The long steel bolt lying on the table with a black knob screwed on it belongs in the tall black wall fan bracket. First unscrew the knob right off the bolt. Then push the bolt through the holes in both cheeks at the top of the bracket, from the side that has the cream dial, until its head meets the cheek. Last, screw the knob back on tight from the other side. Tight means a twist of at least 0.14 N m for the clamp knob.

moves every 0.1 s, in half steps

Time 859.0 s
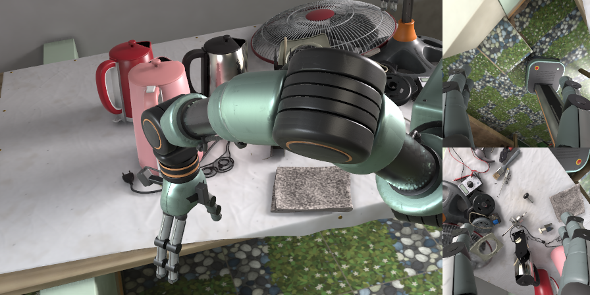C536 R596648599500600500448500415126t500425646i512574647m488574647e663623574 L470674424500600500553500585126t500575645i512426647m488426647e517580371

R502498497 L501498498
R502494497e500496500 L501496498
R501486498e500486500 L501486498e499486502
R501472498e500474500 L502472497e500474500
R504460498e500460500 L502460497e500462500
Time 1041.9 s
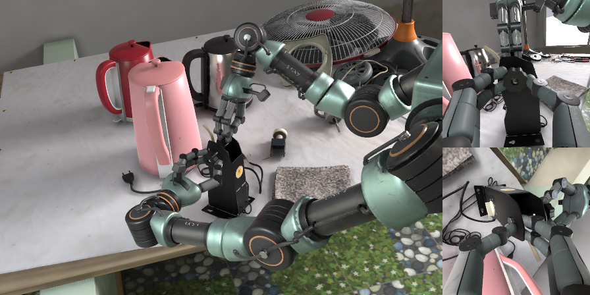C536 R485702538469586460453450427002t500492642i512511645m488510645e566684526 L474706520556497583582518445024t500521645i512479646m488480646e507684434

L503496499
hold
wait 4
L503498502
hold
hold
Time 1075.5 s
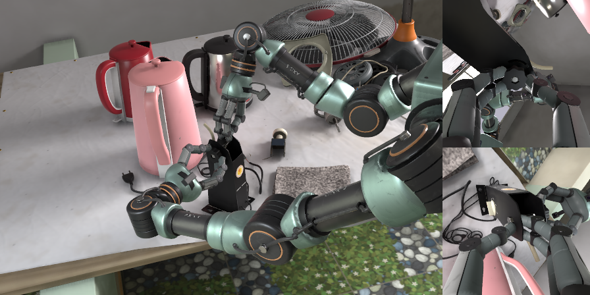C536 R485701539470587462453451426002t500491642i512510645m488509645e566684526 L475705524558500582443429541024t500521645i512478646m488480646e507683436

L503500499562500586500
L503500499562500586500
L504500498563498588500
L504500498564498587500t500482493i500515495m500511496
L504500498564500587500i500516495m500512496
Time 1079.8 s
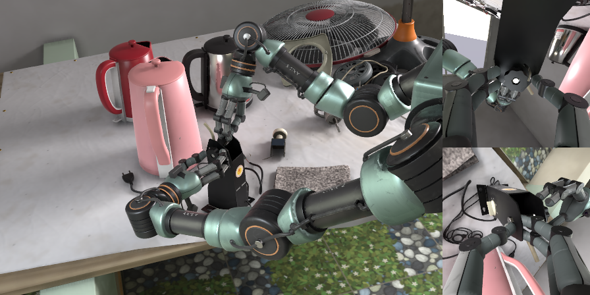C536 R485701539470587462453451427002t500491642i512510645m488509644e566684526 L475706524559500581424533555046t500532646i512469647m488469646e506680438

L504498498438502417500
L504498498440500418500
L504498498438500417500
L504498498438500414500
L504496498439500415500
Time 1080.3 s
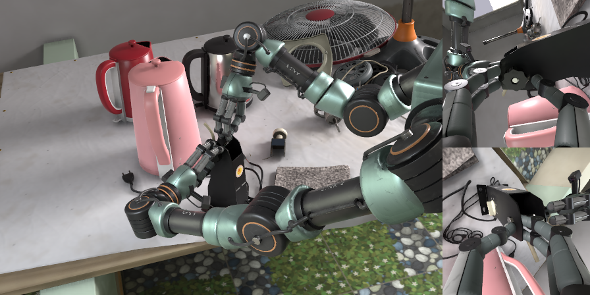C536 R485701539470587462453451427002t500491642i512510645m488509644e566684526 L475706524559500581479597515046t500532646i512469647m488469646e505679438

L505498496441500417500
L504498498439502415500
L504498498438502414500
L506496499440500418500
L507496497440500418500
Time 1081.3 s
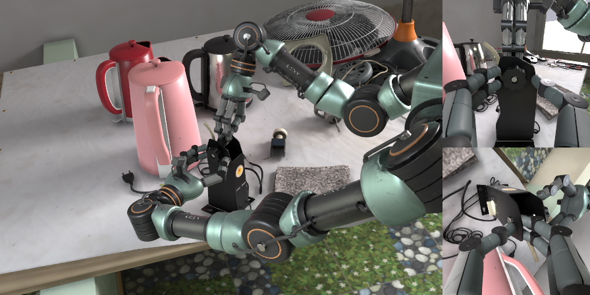C536 R485701539470587462453451427002t500491642i512510645m488509644e566684526 L475706523558498581581505442046t500532646i512469647m488469646e506682437

hold
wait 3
Lt500491500i500509500m500508500
Lt500488500i500512500m500511500
Lt500489500i500512500m500511500
Lt500496499i500504499m500503500
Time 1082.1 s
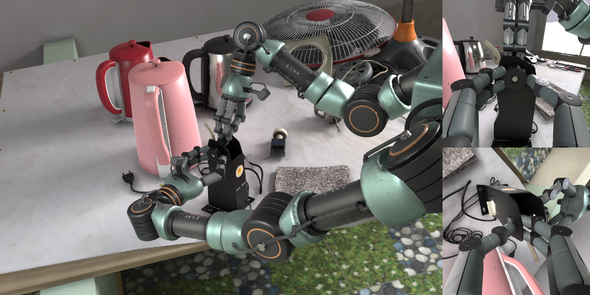C536 R485701539470587462453451427002t500491642i512510645m488509644e566684526 L475706524558499581581502442030t500524646i512476647m488476646e506682437

Lt500488495i500510496m500507497
Lt500478490i500517493m500514494
L503496499506500509500t500476489i500519493m500517494
L504498498519500523500t500475488i500520492m500518493
L502498497534500544500t500473488i500522492m500520493
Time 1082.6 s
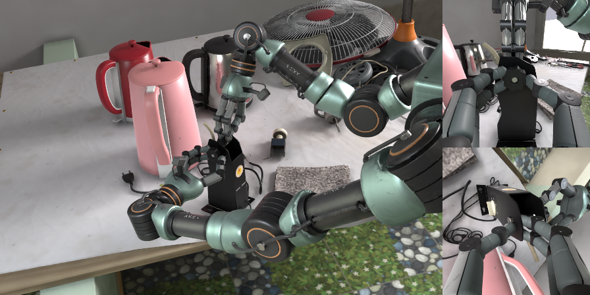C536 R485701539470587462453451427002t500491642i512510645m488509644e566684526 L475706524558498581581512442026t500521644i512478646m488478646e506681437

L501498498548500567500
L501498498557500582500m500521493
L501496498562500586500t500472487i500524491m500522492
L501496498564500587500
L501496498565500589500
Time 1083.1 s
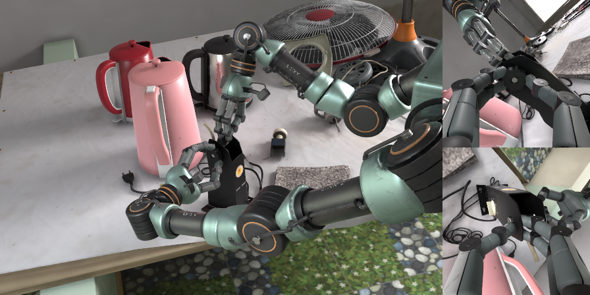C536 R485701539470587462453451427002t500491642i512510645m488509644e566684526 L475706524559498581543585470025t500521644i512479646m488478646e504679438

L504496498563498588500
L504496498563498588500
L502496497565500589500
L501496498565500589500
L501496498564500587500
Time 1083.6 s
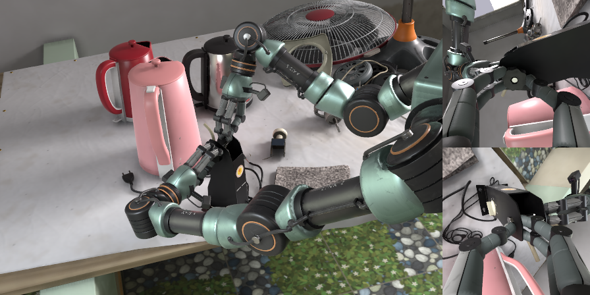C536 R485701539470587461453451426002t500491642i512510645m488509644e566684526 L475706524559500580473594521025t500521644i512479646m488478646e505679438

L504496498561500587500
L504496498563498588500
L504496498563498588500
L504498498562500586500
L504498498564500587500
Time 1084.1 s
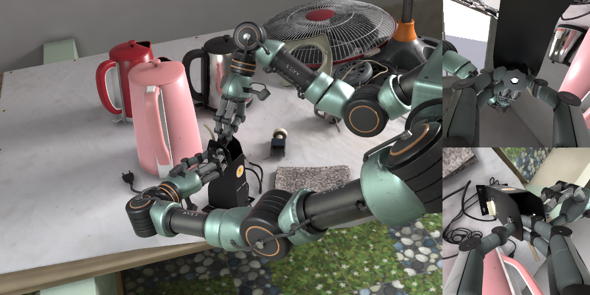C536 R485701539470587461453451426002t500491642i512510644m488509645e566684526 L475706524559501581420513558025t500521644i512479646m488478646e506681438

L504498498565500589500
L504498498563498588500
L504498498562498586500
L504500498563500588500
L504500498563500588500
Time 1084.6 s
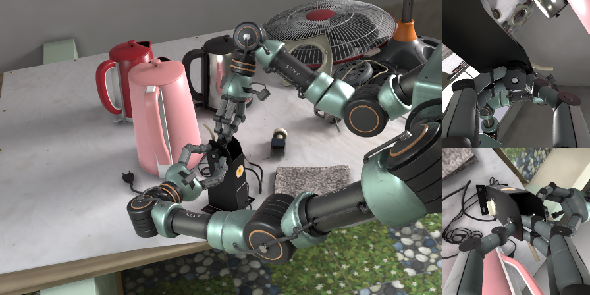C536 R485701539470587462453451426002t500491642i512510645m488509644e566684526 L475705524558501581448423538025t500521645i512479646m488479646e507682437

L504500498565498589500
L504500498564498587500
L504500498564500587500
L503500499564500587500
L503500499564500587500
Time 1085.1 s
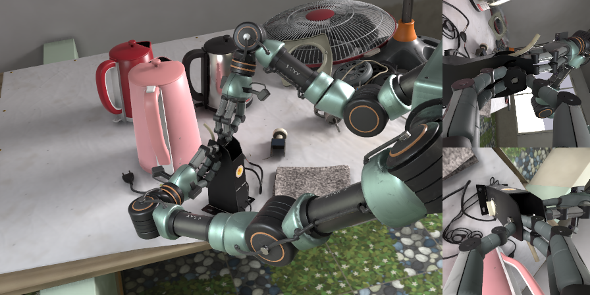C536 R485701539470587462453451427002t500491642i512510645m488509644e566684526 L475706524557500582525405482025t500521645i512479646m488479646e508683436

L504500498565500589500
L504500498565500589500
L504498498549500568500
L503498499526500535500
hold
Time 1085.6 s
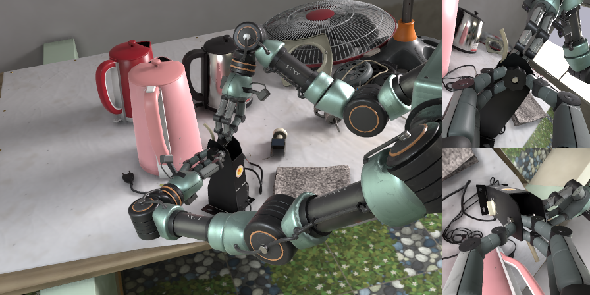C536 R485701539470587462453451427002t500491642i512510645m488509644e566684526 L476706524558499582573455448025t500521645i512479646m488479646e507683437

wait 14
Lt500477490i500519493m500517494
Lt500491497i500507498m500507498
Lt500501500i500499500m500499500
Lt500502500i500498500m500498500
Lt500503500i500497500m500497500
Lt500503500i500496500m500496500
Lt500508500i500492500m500492500
Lm500494500
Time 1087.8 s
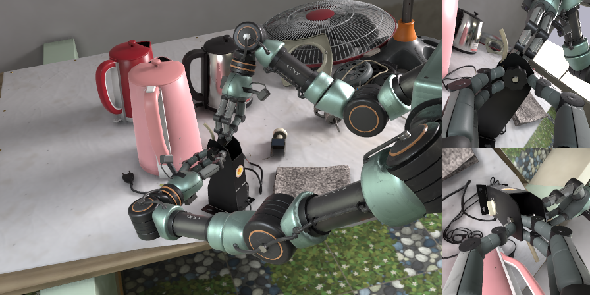C536 R485701539470587462453451427002t500491642i512510645m488509644e566684526 L476706524558499582572455448036t500527645i512474647m488474646e507682437

Lt500505500
Li500498500m500498501
hold
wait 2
L503496499476500466500
L503496499451500432500
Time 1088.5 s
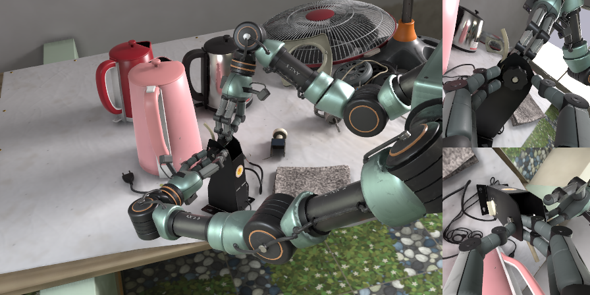C536 R485701539470587462453451427002t500491642i512510645m488509644e566684526 L475706524558499582568445451046t500532645i512469647m488469647e507683437

L503496499440500418500
L501496498439500415500
L501496498438500414500
L503496499438500417500
L503498499439500415500
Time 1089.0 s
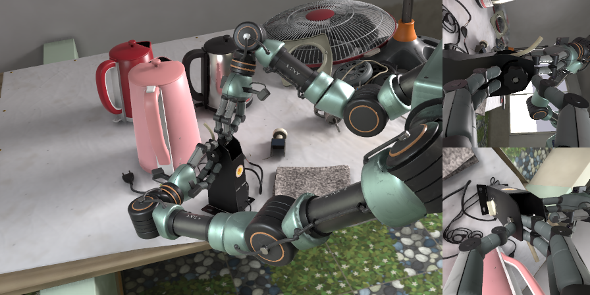C536 R485701539470587462453451427002t500491642i512510645m488509644e566684526 L475706524557500582502400499046t500532645i512469647m488469647e508683436

L503498499439500415500
L501498498439500415500
L500496500441502417500
L503498499440502418500
L503498499438500417500
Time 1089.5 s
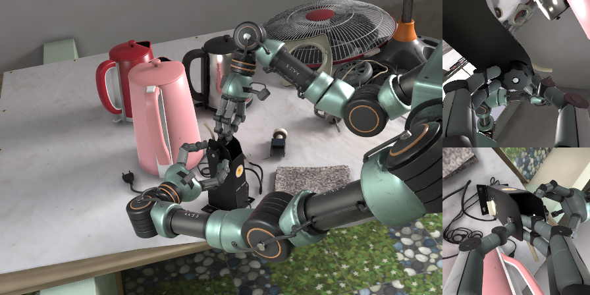C536 R485701539470587462453451427002t500491642i512510645m488509644e566684526 L475706524558501581435441547046t500532645i512469647m488469647e506682437

L503498499438500417500
L503498499439500415500
L503498499439500415500
L503498499439500415500
L503498499439502415500
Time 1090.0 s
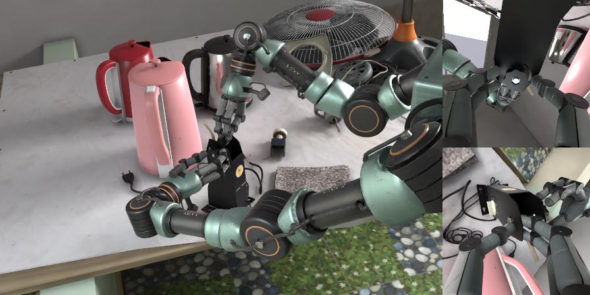C536 R485701539470587462453451427002t500491642i512510645m488509644e566684526 L475706524559501581421524557046t500532645i512469647m488469647e506681438

L503500499439502415500
L504498498438500414500
L504498498437500416500
L505500496438502417500
L504496498441500417500
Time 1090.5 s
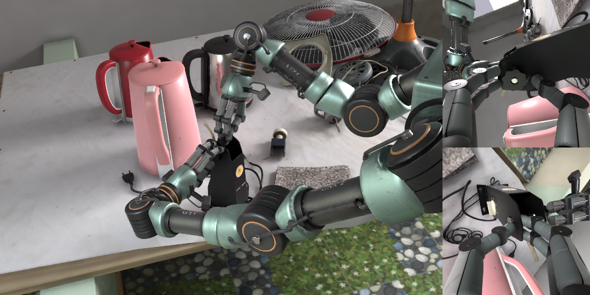C536 R485701539470587462453451427002t500491642i512510645m488509644e566684526 L475706524560500580480597515046t500532645i512469647m488469647e504678438

L506498499441500417500
L506498499438500417500
L504496498439502415500
L505498496439500415500
L504494498438500417500
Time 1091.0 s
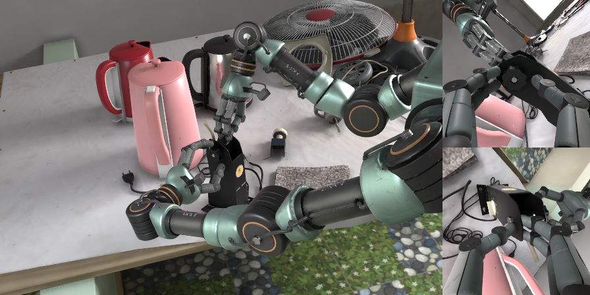C536 R485701539470587462453451427002t500491642i512510645m488509644e566684526 L475706524559498581553577463046t500532645i512469647m488469647e505680438

L504496498438500414500
L504496498441500417500
L504498498445500421500
L504496498465500450500
L503496499487500483500
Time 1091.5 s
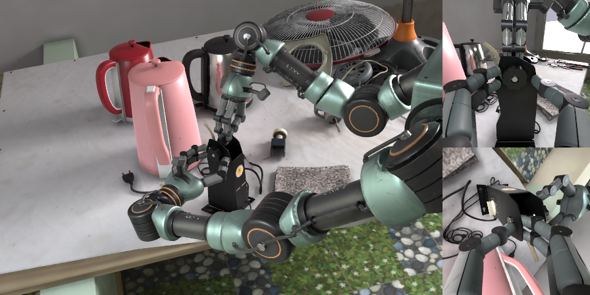C536 R485701539470587462453451427002t500491642i512510645m488509644e566684526 L475706524558498581581503442046t500532645i512469647m488469647e507682437

hold
hold
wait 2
Lt500492500i500508500m500509500
Lt500489500i500512500m500512500
Lt500489500i500512500m500512500
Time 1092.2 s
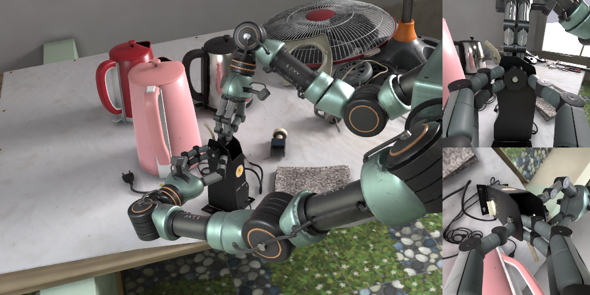C536 R485701539470587462453451427002t500491642i512510644m488509644e566684526 L475706524558498582582501442031t500524645i512476647m488477647e507682437

Lt500493498i500506498m500506498
Lt500485494i500512496m500511496
Lt500477490i500518493m500516493
L504498498506500509500t500482493i500515495m500513496
L504498498517500525500t500481492i500518494m500515495
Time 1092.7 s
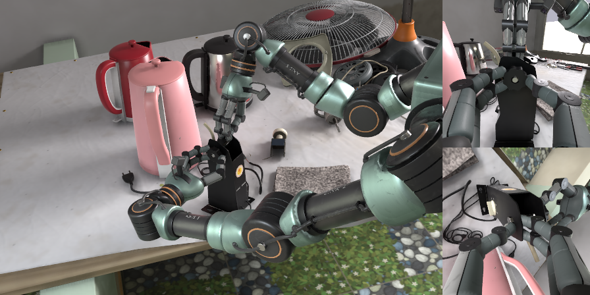C536 R485701539470587462453451427002t500491642i512510644m488509644e566684526 L476706524558498581581508442025t500521644i512477646m488480646e507682437

L502498497533500546500
L501498498549500568500
L501498498558500581500
L503498499561500587500t500478491i500520493m500517494
L503498499561500587500t500481492i500518494m500514495
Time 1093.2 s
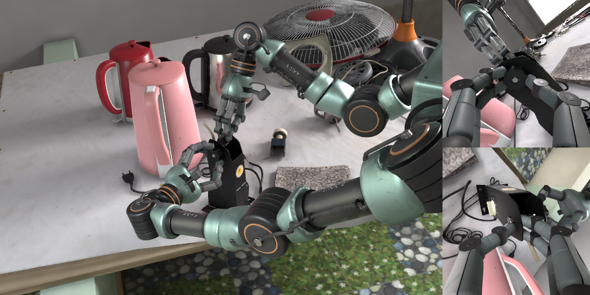C536 R485701539470587462453451427002t500491642i512510644m488509644e566684526 L475706524559498581556573460025t500521644i512477646m488480646e505680438

L501498498564500587500
L501496498564500587500
L503496499565498589500
L504496498565498589500
L504498498563500588500
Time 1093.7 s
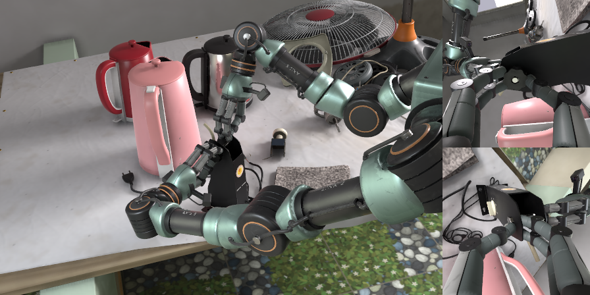C536 R485701539470587461453451427002t500491642i512510644m488509644e566684526 L475706524559499580473594520025t500521644i512477646m488480646e505679438

L503498499563500588500
L503498499565500589500t500480492i500519494m500516495
L504498498563498588500t500477490i500521493m500518494
L504498498563498588500t500474488i500524491m500520492
L504498498562500586500t500473487i500525490m500521491
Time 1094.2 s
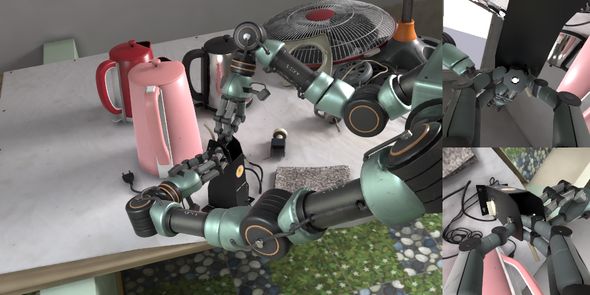C536 R485701539470587462453451426002t500491642i512510644m488509644e566684526 L475706524559501581421522557024t500521644i512478646m488480646e506680438

L503498499565500589500
L503498499563498588500i500524491m500521492
L504498498564498587500
L504498498565500589500
L504500498562500586500
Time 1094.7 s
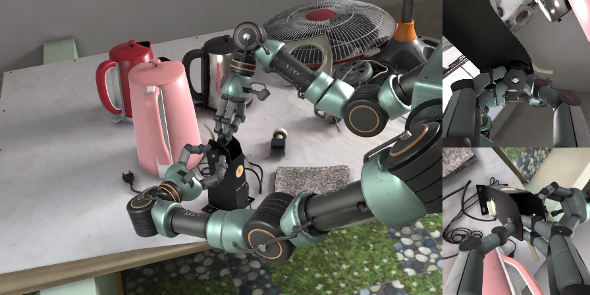C536 R485701539470587462453451426002t500491642i512510645m488509644e566684526 L475705524558501581443429542024t500521644i512478646m488481646e507682437

L504500498564498587500
L504500498566498588500
L504498498563498588500
L503498499563500588500
L503498499564500587500m500519492
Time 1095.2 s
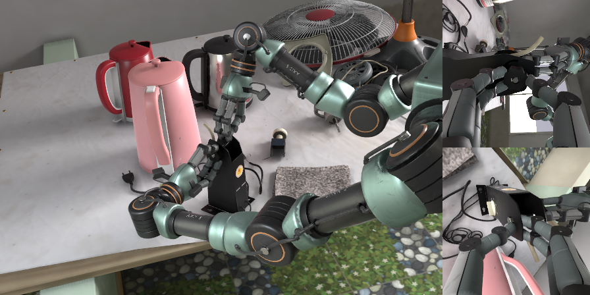C536 R485701539470587462453451427002t500491642i512510645m488509644e566684526 L476706524557500582518402488024t500521644i512478646m488481646e508683436

L504500498566500588500t500478491i500519494m500515495
L504498498566500588500t500481493i500517495m500512496
L504498498562500586500t500479491i500519493m500515495
L503498499549500568500i500518494m500514495
L503498499526500535500t500481493i500517495m500513496
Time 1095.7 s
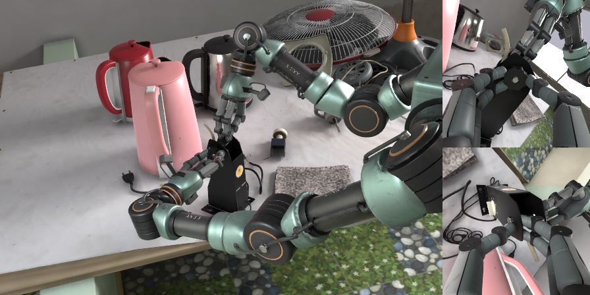C536 R485701539470587462453451427002t500491642i512510645m488509644e566684526 L476706524558499582572453448025t500521645i512478646m488481646e507683437

Lt500482493m500512496
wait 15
Lt500491497i500508497m500506498
Lt500501500i500501500m500501500
Lt500501500i500499500m500499500
Lt500502500i500497500m500497500
Lt500503500i500496500m500496500
